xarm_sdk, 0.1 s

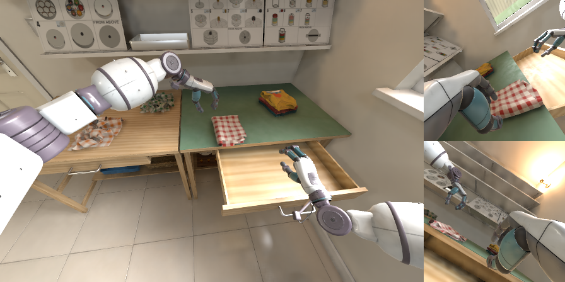R 557 -378 830, 87 2 -49, 49 1 87, 36, tips 21 30 153, 30 86 155, 6 86 154. L 843 -81 934, 3 -15 -99, -16 98 -15, 42, tips 21 -27 153, 30 -89 155, 6 -90 155. Base. Head -9 46. Camera 235 -12 1323, 69 -10 -72, -15 -99 0
right.set_servo_cartesian([557.0, -378.0, 829.6, 119.3, -0.3, 91.5])
right.set_gripper_position(257)
right.move_thumb(21.2, 30.0, 152.9)
right.move_index(29.7, 86.3, 154.5)
right.move_middle(5.9, 86.4, 154.3)
left.set_servo_cartesian([843.2, -80.8, 933.5, -171.5, 0.1, -170.6])
left.set_gripper_position(303)
left.move_thumb(21.5, -26.6, 153.0)
left.move_index(30.2, -89.4, 154.8)
left.move_middle(5.9, -89.5, 154.8)
base.move(0.0, 0.0, 0.0)
head.move(-8.6, 45.8)

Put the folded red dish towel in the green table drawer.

right.set_servo_cartesian([589.0, -373.5, 832.5, 119.8, -0.4, 92.5])
right.move_thumb(21.3, 29.7, 152.9)
right.move_index(29.7, 86.2, 154.5)
right.move_middle(6.0, 86.6, 154.3)
left.set_servo_cartesian([847.2, -81.4, 931.5, -171.5, 0.1, -170.8])
left.set_gripper_position(304)
left.move_thumb(21.6, -26.3, 153.0)
left.move_index(30.1, -89.1, 154.8)
left.move_middle(5.9, -89.2, 154.8)
base.move(-0.1, 0.0, 0.0)
head.move(-8.7, 45.8)
